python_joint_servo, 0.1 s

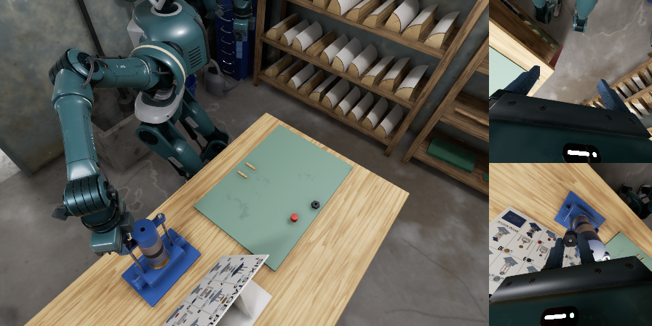R joints 19 129 -63 64 -39 79 102, 140 -742 267, 0 0 -100, -32 95 0, 27. L joints 110 36 -78 130 -62 97 -82, 271 98 273, 0 0 -100, 0 100 0, 110. Torso joints 388. Base. Camera 443 -971 937, -8 60 -79, 99 16 2
right.servo_j([0.329, 2.259, -1.102, 1.124, -0.679, 1.371, 1.779])
right.gripper.move(0.027)
left.servo_j([1.922, 0.623, -1.364, 2.276, -1.084, 1.686, -1.429])
left.gripper.move(0.110)
torso.move(0.388)
base.move(0.000, 0.000, 0.000)

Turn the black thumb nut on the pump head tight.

right.servo_j([0.232, 2.290, -1.141, 1.126, -0.556, 1.328, 2.235])
right.gripper.move(0.019)
